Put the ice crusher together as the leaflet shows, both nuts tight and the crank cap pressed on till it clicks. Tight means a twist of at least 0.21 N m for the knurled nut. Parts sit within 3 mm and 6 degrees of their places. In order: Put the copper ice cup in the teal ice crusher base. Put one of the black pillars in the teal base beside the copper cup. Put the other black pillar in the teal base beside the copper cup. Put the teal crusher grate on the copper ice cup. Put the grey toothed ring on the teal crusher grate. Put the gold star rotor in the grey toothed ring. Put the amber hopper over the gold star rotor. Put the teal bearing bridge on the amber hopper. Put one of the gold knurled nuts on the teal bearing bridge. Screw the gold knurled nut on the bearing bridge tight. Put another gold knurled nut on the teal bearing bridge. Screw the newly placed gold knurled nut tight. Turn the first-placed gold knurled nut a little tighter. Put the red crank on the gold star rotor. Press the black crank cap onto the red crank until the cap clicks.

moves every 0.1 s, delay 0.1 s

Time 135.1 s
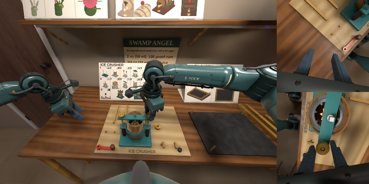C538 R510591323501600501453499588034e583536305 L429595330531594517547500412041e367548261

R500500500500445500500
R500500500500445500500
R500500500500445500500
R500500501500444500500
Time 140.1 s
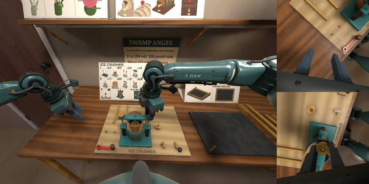C538 R510591323501600501538501407026e583530304 L429595330531594517547500412041e367548261

hold
hold
R500501500500488500500
R500501500500467500500
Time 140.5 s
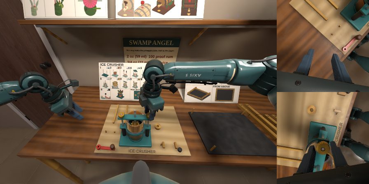C538 R510591323501600502539501408034e583530304 L429595330531594517547500412041e367548261

R501500500500451500500
R501500500500445500500
R500501500500444499500e501500500
R500500500500445500500
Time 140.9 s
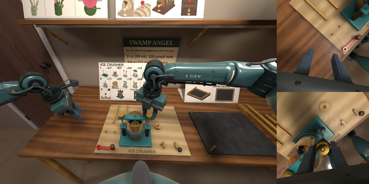C538 R510591323501600501589500455034e583532304 L429595330531594517547500412041e367548261

R500500500500445500500
R501500500500444500500
R500500500500444500500
R500500500500445500500
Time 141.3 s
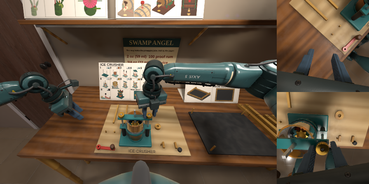C538 R510591323501600501594499533034e583533305 L429595330531594517547500412041e367548261

R500500500500445500500
R500500500500444501500e500501500
R500500500500444501500
R500500500501445500500
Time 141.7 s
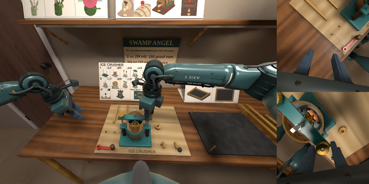C538 R510591323501600501541499591034e583534305 L429595330531594517547500412041e367548261

R500500500501445500500
R500500500500444500500
R500500500499444500500
R500500500500445500500e500500500
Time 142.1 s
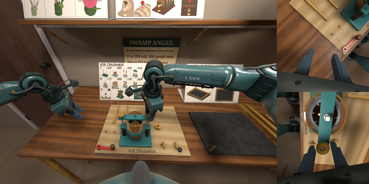C538 R510591323501600501462499592034e584536305 L429595330531594517547500412041e367548261

R500500500500445500500
R500500500500445500500
R500501500500445500500
R500500501500444500500
